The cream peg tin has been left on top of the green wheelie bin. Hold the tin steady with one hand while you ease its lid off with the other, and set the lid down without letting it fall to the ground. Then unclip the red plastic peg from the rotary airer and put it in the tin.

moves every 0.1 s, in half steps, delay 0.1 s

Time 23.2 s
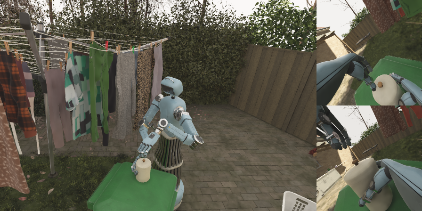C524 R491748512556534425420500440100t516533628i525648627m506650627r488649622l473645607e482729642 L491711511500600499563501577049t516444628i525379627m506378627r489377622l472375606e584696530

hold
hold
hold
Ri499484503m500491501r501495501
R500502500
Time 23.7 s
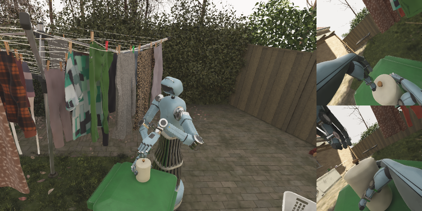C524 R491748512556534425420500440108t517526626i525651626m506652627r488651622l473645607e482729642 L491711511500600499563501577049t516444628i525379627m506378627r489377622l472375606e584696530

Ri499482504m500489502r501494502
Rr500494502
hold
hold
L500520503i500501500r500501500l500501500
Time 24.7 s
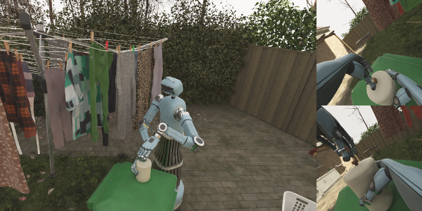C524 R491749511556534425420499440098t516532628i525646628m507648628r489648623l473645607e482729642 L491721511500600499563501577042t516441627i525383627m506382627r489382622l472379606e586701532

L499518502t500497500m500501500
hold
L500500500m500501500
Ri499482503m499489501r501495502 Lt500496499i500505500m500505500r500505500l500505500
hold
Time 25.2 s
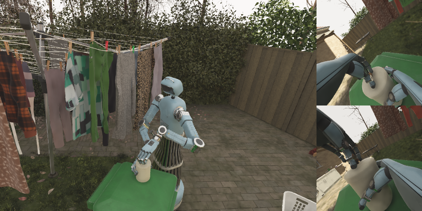C524 R491748512556534425420500440106t517529628i525651627m507652627r488651622l473645607e482729642 L491726512500600499563501577035t516437627i525386627m506385627r489385622l472382606e587704534

Rt501509500i499485502r500495501 Lt500496499i500505500m500505500r500505500l500505500
Lt500496502i500505500m500505500r500505500l500505500
Lt500496500i500505500m500505500r500505500l500505500
Lt500495499i500505500m500505500r500505500l500505500
Ri499484504m500491502r501495501 Li500500499m500500499r500505500l500505500
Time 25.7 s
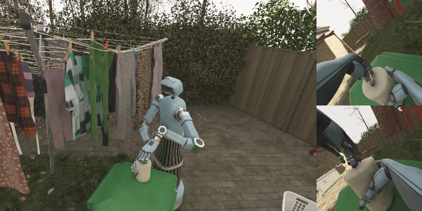C524 R491749512556534425420499440108t516526627i525650626m506651627r488650622l473645607e483730642 L491726512500600499563501577020t517429628i525393628m506392628r489393622l472391606e587704534

L500500503i500499500m500499500r500505500l500505500
Ri499482504m500490502 Lt499501501i500501500m500501500
Rm499491501r500494502 Lt500499499i499506499m500504499
Lt500492498i499509498m500505499
Lt501487496i499510498m500505499
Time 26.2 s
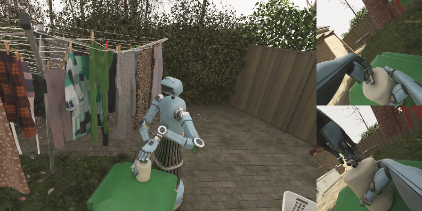C524 R491749511556534424420499440098t516532627i525646628m507647628r489647622l473645607e483730642 L491726512500600499563501577016t516427628i525395627m506394627r489399622l472397606e587704534

Rm500494500r500497501 Li499508498m500505499
Ri499484503r500496501 Lt501489496i499509498m500506498r500501500
Li498510498
Ri498482504
Rm499492501r500495501 Lt502488494i498512497m500509498r500504500l500504500
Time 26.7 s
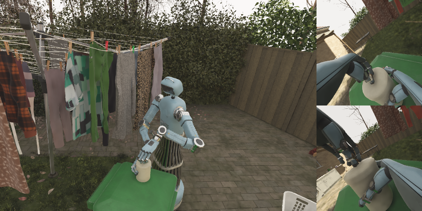C524 R491749511556534424420499440099t517533628i525648627m507649627r489649622l473645607e483730642 L491726512500600499563501577012t516424627i525396627m506394627r489400622l472397606e587704534

hold
hold
L500496500
Rt502517502i499484503m500491501r501496501 L502494501
L503490503
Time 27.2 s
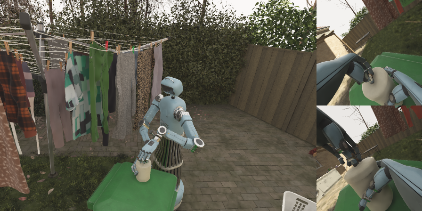C524 R492749512556534425420499440108t516525625i525651627m506652627r488651622l473646607e483730642 L490726512500600499563501577012t516424626i525397627m507395627r489404622l472401606e587704533

Rt501514501i499482504 L500488503
Ri499484503m500492501r500495501 L499486502
L500486500
L502484501
L502482501
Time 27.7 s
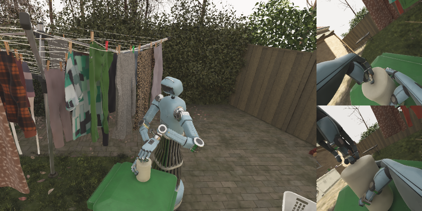C524 R491749511556534424420499440101t517530628i525647628m507648628r489647622l473645607e482729642 L491723512500600499563501577011t516424626i525398627m507396627r489404622l472401606e587702533

Rt500516502i499483503r500495502 L500482500
L499482502
Rt499513501i499481504 L499480502
L500480500
L500482500
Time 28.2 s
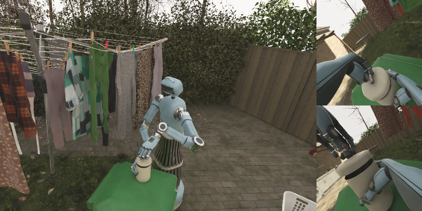C524 R491749511556534425420499440098t517533628i525647628m507648627r489648623l473645607e482729642 L491719512500600499563501577011t516425626i525398627m507396627r489404622l472401606e586700532

L500486500
L500492500
Ri499483503r501496501
hold
hold
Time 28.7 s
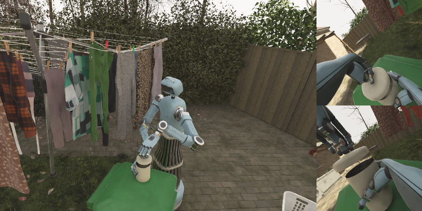C524 R491749512556534425420500440106t517529628i525650627m507651627r489650622l473645607e482729642 L491716512500600499563501577011t516425626i525398627m507396627r489404622l472401606e585699531

Rt500509500i498484503r500495501 L511498488500496500500
L524498473500492500500
L533500459500490500500
L538500451500488500500
Ri499483504r500496501 L544498443500484500500
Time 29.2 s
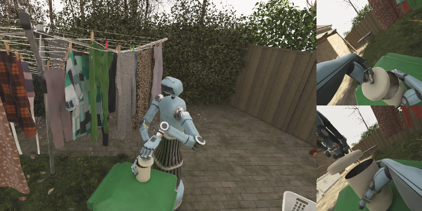C524 R491748512556534425420500440108t517526627i525650627m507651627r489650622l473645607e482729642 L495716506500600499559501580011t516425626i525398627m507396627r489404622l472401606e589698532

L548498436500482500500
Ri499481504 L552500431500482500500
Rr501495501 L552504434498482499500
L539522449498486499500
L525544466498490499500
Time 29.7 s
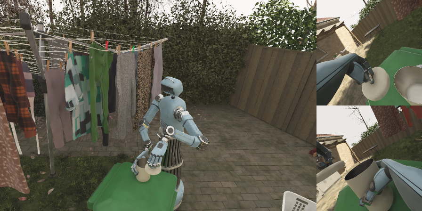C524 R491749511556534425420499440098t516532627i525646628m507647628r489647622l473645607e482729642 L508716488500600500546500589011t516425626i525398627m507396627r489404622l472401606e596698535

L514568483
Ri499483503r500496501 L504584495
L500588500e510540519
Rt499509501i499487503m500492501r500496501 L499586502e510538519
Rt500497500i500499501m499500500r500501500 L500578503e505536518
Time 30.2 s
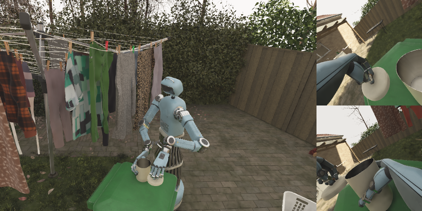C524 R491749511556534425420499440099t517532628i525648627m507649627r489649622l473645607e482729642 L512735483500600499542500591011t516425626i525398627m507396627r489404622l472401606e599707539

Rt501494500i500506499m500505500r500504499l500502500 L500570503
Rt501493498i500507499m500507500r500505499l501500501 L500558503
Rt501492497i500507499m500507499r500506500l500505500 L499546502
Rt500487495i500514494m500513493r500509497l499515491 L500532500
Rt500488494i500509496m500508496r500510496l499514490 L502524501t502491496i499508498m500506498
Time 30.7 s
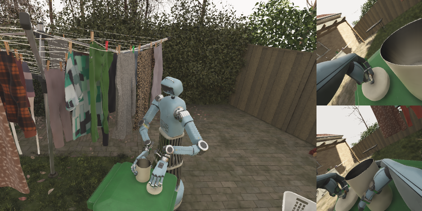C524 R491749511556534425420500440108t517522626i525655627m507655627r489654621l473648607e482729642 L512753483500600499542500591011t516425626i525398627m507396627r489404622l472401606e600716543

Rt499494497r500507497 L500512503t501497499i500503500m500502500
Rt500501499 Lt500501500i500499500m500499500r500499500l500499500
Rt500503501 Lt499504500i500497500m500497500r500496500l500496500
Ri500499500 Lt500503502i500495500m500495500r500494500l500494500
Lt500513500i500485500m500486500r500485501l500484502
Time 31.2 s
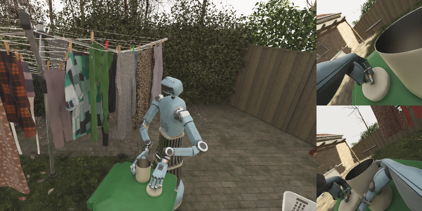C524 R491749511556534425420500440108t517514622i525664623m507664623r489664618l472662597e482729642 L512757483500600499542500591016t516427626i525396627m507394628r489402622l472400606e600718545

Lt500511500i500488500m500489500l501485501
Lt500509499m500494500r500488500l501487499
Lt500502501r500492499
Lt500499501m500501500
hold
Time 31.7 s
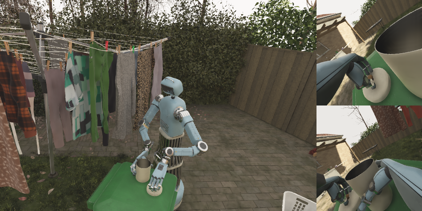C524 R491749511556534425420500440108t517515622i525663623m507664623r489664618l472662597e482729642 L512757483500600499542501591042t516441629i525383627m507382628r489384623l473380606e600718544

Lt501497497
Lt500499499
hold
Lt500501500
Lt500501500
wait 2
R494492510t500494497i500508495m500507495r500507495l500505494 L500484500
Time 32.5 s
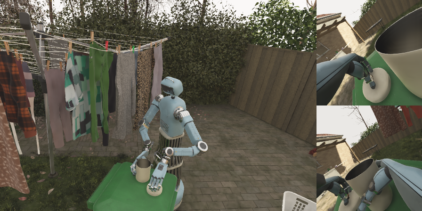C524 R491749511556534425420500440108t517515622i525663623m507664623r489664618l472662597e482729642 L512757483500600499542501591039t516438627i525383627m507383628r489382623l473379606e600718544

R487488518e471490515 L503470500
R480484525e464488519 L509458505500498500500
R479480530e464492527 L520456507500496500500
R478478534e462492531 L535460509500492500500
R473476537e460490534 L546466511500490500500
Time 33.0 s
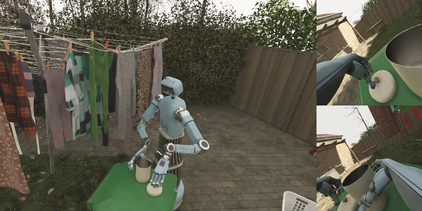C524 R487745517556534425420500440108t517509620i525670618m507670618r489670613l472667591e475728646 L515748484500600499540501592039t516438627i525383627m507383628r489382623l473379606e602714543

R469472542e457488540 L555472513500488500500
R468468543e457484540 L562478514500488500500
R471460536500500506500e460476531 L563478515501486498500
R475452526499500510500e463470521 L565478517501486498500
R480450517499500513500e468468512 L565478514500486500500
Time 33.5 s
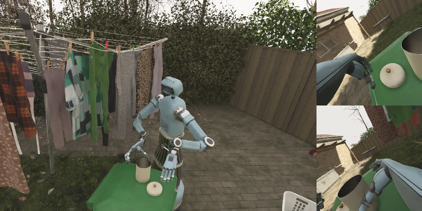C524 R479736528555536424419498441108t517510620i525670618m507670618r489670613l472667591e464723656 L531740488500600499529501596039t516438627i525383627m507383628r489382623l473379606e612710548

R484448512498500514500e473466506 L565480514500486500500
R486452507499502513500 L562480514501488498500
R488460505499502513500 L559480514501488498500
R489466504499502510500 L550484512501490498500
R490472505499502507500 L537488509501492498500
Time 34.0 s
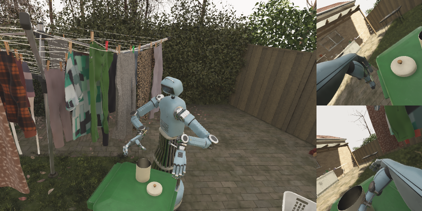C524 R474724530549542424420488442108t517510620i525670618m507670618r489670613l472667591e457715658 L548735492500600499517501598039t516438627i525383627m507383628r489382623l473379606e623710557

R495484503 L522494506
L506498502500498500500
hold
hold
hold
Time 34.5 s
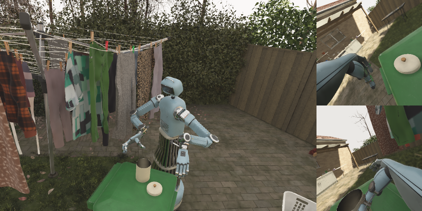C524 R473721531548543423419486442108t517510620i525670618m507670618r489670613l472667591e456713658 L552733492500600500514500599039t516438627i525383627m507383628r489382623l473379606e625710559

Rt499500501i498498502m499491503r500499501
Rt499504504i495493505m498462506r499473510l500491509
Rt500507505i493488508m499419489r499424503l503453526
Rt500508503i494488507m501417467r500408474l507411509
Rt500505501i496492504m502447461r502431450l507411466
Rt500504501r501471460l506449448
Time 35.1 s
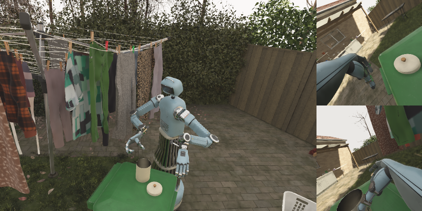C524 R473721531548543423420486442089t516519625i518659626m505589608r488593613l474611617e456713658 L552733492500600500514500599039t516438627i525383627m507383628r489382623l473379606e625710559

Rm501495491r501492483l502487468
Rm500498496r501498496
Rr501499498l502500497
hold
R500496500l501500497 L502496501
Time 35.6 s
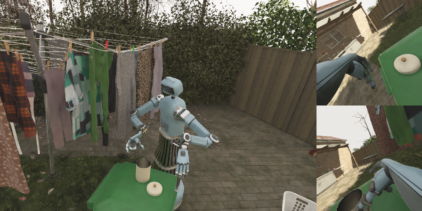C524 R473721531548543423419486442073t517523627i516655627m507569582r490564573l480560567e456713658 L552733492500600500514500599039t516438627i525383627m507383628r489382623l473379606e625710559

R500490500e510510501 L502490501e499498502
R502482501500500503500l501500498e522518506 L500484500e494498500
R500476503e527514505 L500476500e493494502
R499470502l500500498e527504505 L499468502e493486502
R500462500e529494504 L500462503e493480502
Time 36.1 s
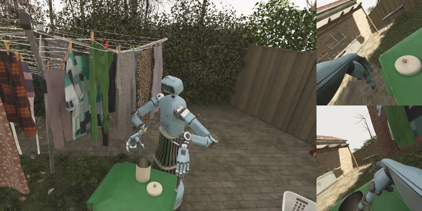C524 R473717531547544423420485442073t517523626i516655627m507569581r491563571l480560564e460715659 L552730492500600500514501599039t516438627i525383627m507383628r489382623l473379606e624709559

R502456501l501501499e527488502 L502456501e492476501
R502450501e526484501 L500450500e491472498
R499450502e524480500 L500448500e493468496
R499456502e521476500 L499456502e494468500
R499458502e518472500 L500458503e496468502
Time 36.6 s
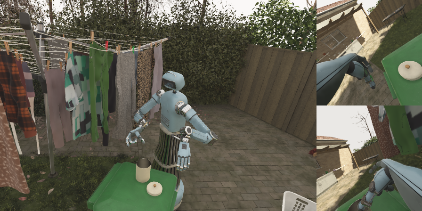C524 R473704531547544423420485442073t517523626i516655627m507569581r491563572l480561563e467711659 L552717492500600500514500599039t516438627i525383627m507383628r489382623l473379606e622701559

R500456500e517470499 L500458500e496468502
R502458501e517472499 L500458500e494468500
R502462501e516472500 L500460500e496468502
R502462501e516470500 L499458502e496466502
R499456502e517468499 L499456502e496464502
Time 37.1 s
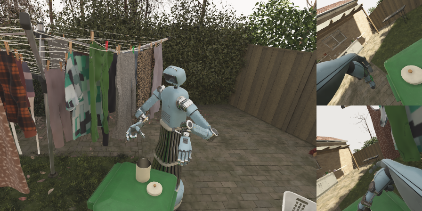C524 R473693531547544423420485442073t517523626i516655627m507569581r491563572l480561563e471703659 L552706492500600500514500599039t516438627i525383627m507383628r489382623l473379606e620692559

R499454502e515468498 L502456501e496464502
R500460500e514468499 L502460501e496466502
R500458500e513468498 L500458500e496466502
R499458502e514468499 L499458502e496466502
R500458503e514468499 L499458502e496464502
